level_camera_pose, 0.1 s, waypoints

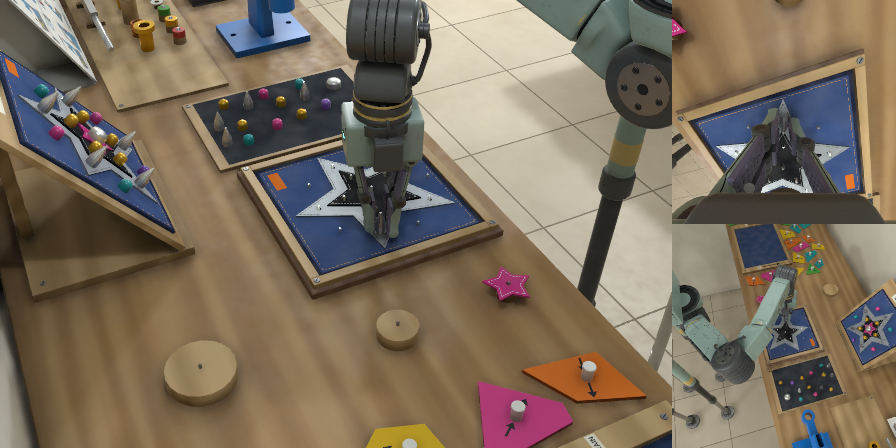R 42 647 769, 0 100 0, -99 0 -12, 12. Base. Camera 681, -1 65 76, 100 2 0
R511662442500600500401500488012 B500500500

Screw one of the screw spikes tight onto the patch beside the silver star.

R511662442500600499401500487019
